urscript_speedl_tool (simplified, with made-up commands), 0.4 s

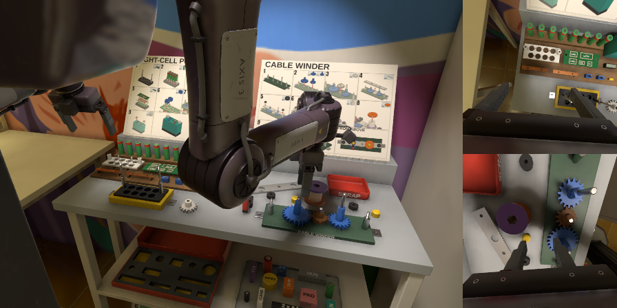R 188 384 618, -1 100 0, -7 0 -100, 46. L -380 273 729, 7 94 34, 98 0 -19, 110. Base. Camera 457, 0 43 90, 100 -1 0

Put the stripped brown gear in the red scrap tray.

right: speedl(in_tool([0.079, 0.129, 0.031, 0.00, 0.01, 0.35]), a=5)
right: rq_move(147)
left: speedl(in_tool([0.000, 0.000, 0.000, 0.00, 0.00, 0.00]), a=5)
left: rq_move(0)
set_base([0.000, 0.000, 0.000])
